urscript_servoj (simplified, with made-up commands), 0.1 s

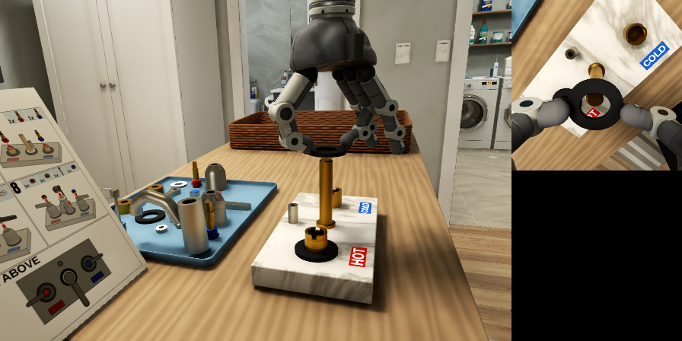R joints -12 6 -8 132 -11 47 125, 458 29 999, 2 0 -100, -71 -71 -2, 48, tips 0 -38 160, 30 100 174, 0 33 161, -30 101 173. Torso joints 778. Base. Camera 327 537 1117, 43 -86 -28, -90 -43 -5
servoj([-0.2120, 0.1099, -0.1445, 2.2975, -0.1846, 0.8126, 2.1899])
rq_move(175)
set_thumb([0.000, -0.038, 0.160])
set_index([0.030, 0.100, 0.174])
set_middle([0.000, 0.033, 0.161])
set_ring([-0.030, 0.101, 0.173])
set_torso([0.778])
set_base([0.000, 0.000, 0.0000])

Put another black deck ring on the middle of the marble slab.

servoj([-0.2126, 0.1215, -0.1436, 2.2992, -0.1779, 0.7985, 2.1934])
rq_move(202)
set_thumb([0.000, -0.034, 0.158])
set_middle([0.000, 0.027, 0.159])
